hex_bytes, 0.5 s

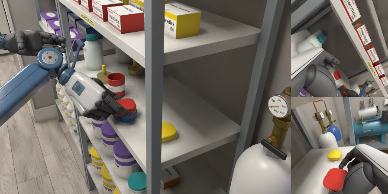R -86 508 792, 68 67 31, 41 0 -91, 55, tips 22 13 177, 22 115 178, 9 63 91, -14 60 80, -31 59 73. L -402 360 1014, 67 -4 -74, -74 -12 -67, 136, tips 21 15 175, 30 -148 177, 6 -149 178, -18 -150 173, -40 -147 146. Camera 555, -1 51 86, 100 1 0

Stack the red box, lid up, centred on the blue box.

79B80373E7FC8177FB82C7F87BF8007FD8778007F37F588A8037ED8808087E786C7FF7FB800800800800000800800800800800800800800800800800800800800800
